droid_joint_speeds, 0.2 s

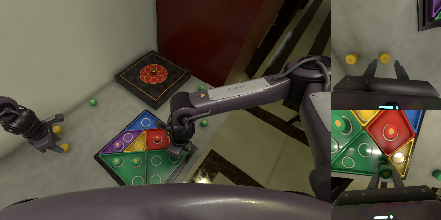R joints 82 23 -110 114 -71 -17 119, 327 -53 880, 0 0 -100, 87 -49 0, 35. L joints 71 84 -98 99 -63 -6 44, 368 456 866, 0 0 -100, -87 -50 0, 50. Torso joints 800. Base. Camera 125 2 1498, 55 -2 -84, -3 -100 0

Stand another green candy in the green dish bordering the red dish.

[-0.06, -0.13, 0.01, 0.08, -0.05, -0.08, 0.21, 0.71, 0.00, 0.01, 0.00, 0.00, 0.00, 0.00, -0.01, 0.55, 0.001, 0.000, 0.000, 0.00]
